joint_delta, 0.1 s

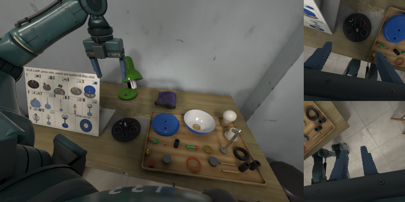R joints 117 73 -91 108 -74 110 -137, 381 -360 301, 1 0 -100, -8 -100 0, 26. L joints 109 72 -81 108 105 -114 62, 382 358 304, 0 0 -100, 37 -93 0, 85. Torso joints 322. Base. Head 28 40. Camera 105 40 509, 68 36 -64, 47 -88 0

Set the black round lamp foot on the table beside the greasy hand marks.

R500499500500500500500500 L500500500499500500499500 B487531524
